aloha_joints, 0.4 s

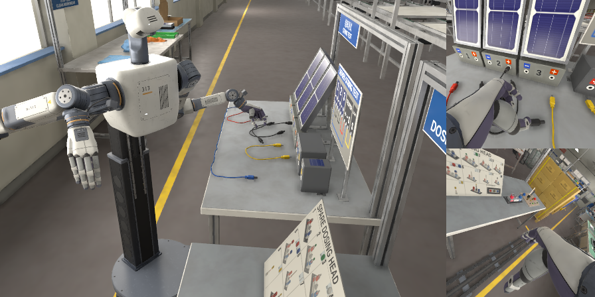R joints 107 104 -83 139 74 -89 57, 363 -422 325, 0 0 -100, 91 -42 0, 96, tips 15 -12 123, 21 106 124, 4 106 125, -13 107 122, -28 104 102. L joints -43 13 72 109 66 -54 26, 178 650 85, 58 -18 -79, -30 -96 0, 26, tips 15 -18 124, 15 -76 125, 7 -43 74, -10 -40 66, -21 -39 60. Torso joints 779. Base. Camera 1236 -849 863, -59 67 -45, 75 66 0
[-0.749, 0.227, 1.262, 1.899, 1.145, -0.934, 0.448, 0.27, 0.015, -0.018, 0.124, 0.015, -0.076, 0.125, 0.007, -0.043, 0.074, -0.010, -0.040, 0.066, -0.021, -0.039, 0.060, 1.872, 1.810, -1.449, 2.422, 1.284, -1.558, 0.996, 1.00, 0.015, -0.012, 0.123, 0.021, 0.106, 0.124, 0.004, 0.106, 0.125, -0.013, 0.107, 0.122, -0.028, 0.104, 0.102, 0.779, 0.000, 0.000, 0.000]

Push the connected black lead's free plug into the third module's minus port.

[-0.766, 0.200, 1.224, 1.844, 1.309, -0.922, 0.208, 0.28, 0.015, -0.018, 0.124, 0.015, -0.075, 0.125, 0.007, -0.043, 0.074, -0.010, -0.040, 0.065, -0.021, -0.039, 0.060, 1.872, 1.810, -1.449, 2.422, 1.284, -1.558, 0.996, 1.00, 0.015, -0.012, 0.123, 0.021, 0.106, 0.124, 0.004, 0.106, 0.125, -0.013, 0.107, 0.122, -0.028, 0.104, 0.102, 0.779, 0.000, 0.000, 0.000]
